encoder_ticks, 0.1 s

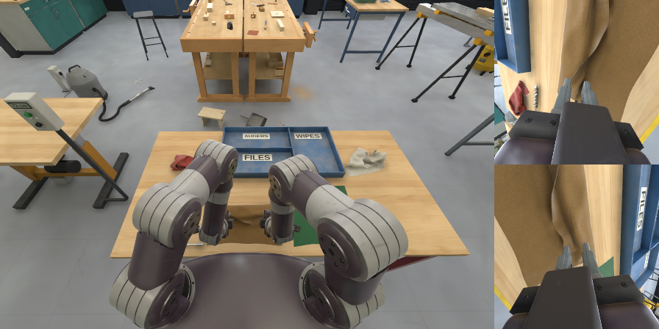R joints -26 20 77 96 10 -47 -76, 351 -82 864, 56 13 -82, 82 1 57, 24. L joints -25 45 42 120 9 -61 -73, 346 88 865, 55 -11 -82, -83 0 -56, 24. Torso joints 799. Base. Head 0 52. Camera 16 0 1668, 61 0 -79, 0 -100 0
1758,2273,2921,3140,2163,1510,1179,24,1763,2565,2529,3411,2147,1349,1215,24,799,0,0,2048,2048,2640

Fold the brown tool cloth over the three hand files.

1802,2242,2845,3171,2103,1671,1192,24,1807,2517,2457,3438,2095,1525,1209,24,799,0,0,2048,2048,2640
